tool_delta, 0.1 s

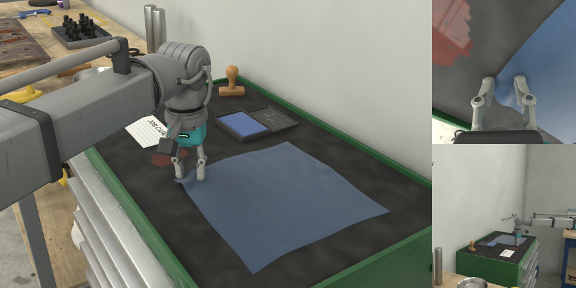R -49 436 677, 2 100 0, 98 -2 -21, 25. Camera 448, 0 49 87, 100 1 0

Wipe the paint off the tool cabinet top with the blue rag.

R501501500493500500490
